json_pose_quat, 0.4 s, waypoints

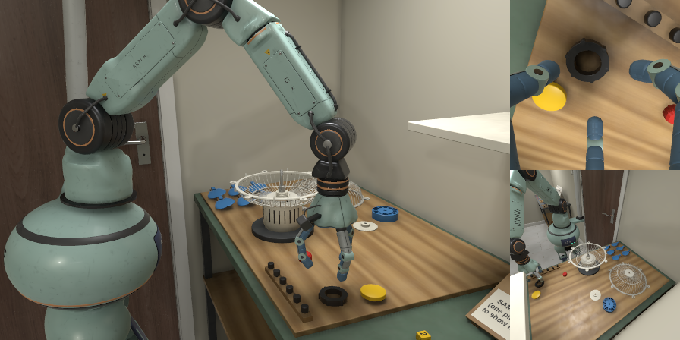R 397 -318 87, 0 0 -100, 5 100 0, 72, tips 0 -44 146, 38 22 147, -38 22 146. Base. Camera 19 -992 494, 31 91 -27, 94 -33 -3
{"arm": {"position": [0.397, -0.318, 0.087], "rotation": [0.002, -0.023, -1.000, -0.001], "gripper": 0.072, "thumb": [0.000, -0.044, 0.146], "index": [0.038, 0.022, 0.147], "middle": [-0.038, 0.022, 0.146]}, "base": [0.000, 0.000, 0.000]}

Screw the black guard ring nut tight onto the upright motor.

{"arm": {"position": [0.398, -0.326, 0.072], "rotation": [0.001, -0.025, -1.000, 0.000], "thumb": [0.000, -0.045, 0.147], "index": [0.038, 0.021, 0.147], "middle": [-0.039, 0.022, 0.146]}, "base": [0.000, -0.001, 0.000]}
